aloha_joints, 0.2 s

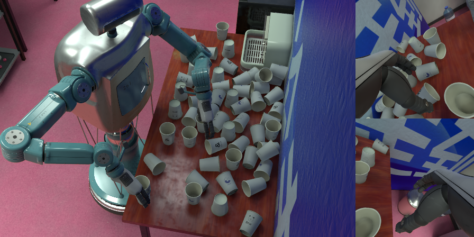R joints 32 97 -37 132 -123 52 -109, 417 -381 214, 1 16 -99, 96 -28 -4, 86, tips 15 -4 125, 21 98 126, 4 97 125. L joints 46 23 -48 116 37 -85 22, 457 40 156, -3 -2 -100, -77 64 1, 82, tips 15 1 124, 21 -96 126, 4 -95 126. Torso joints 298. Base. Camera 977 -943 1614, -34 52 -78, 85 52 -3
[0.800, 0.398, -0.835, 2.019, 0.638, -1.477, 0.379, 0.85, 0.015, 0.001, 0.124, 0.021, -0.096, 0.126, 0.004, -0.095, 0.126, 0.552, 1.698, -0.639, 2.295, -2.152, 0.909, -1.898, 0.90, 0.015, -0.004, 0.125, 0.021, 0.098, 0.126, 0.004, 0.097, 0.125, 0.298, 0.000, 0.000, 0.000]

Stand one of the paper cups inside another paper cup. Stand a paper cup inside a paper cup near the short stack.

[0.835, 0.361, -0.851, 1.869, 0.707, -1.378, 0.237, 0.85, 0.015, 0.001, 0.124, 0.021, -0.096, 0.126, 0.004, -0.095, 0.126, 0.562, 1.446, -0.589, 2.222, -2.191, 1.015, -1.987, 0.90, 0.015, -0.004, 0.125, 0.021, 0.098, 0.126, 0.004, 0.098, 0.125, 0.298, 0.000, 0.000, 0.000]
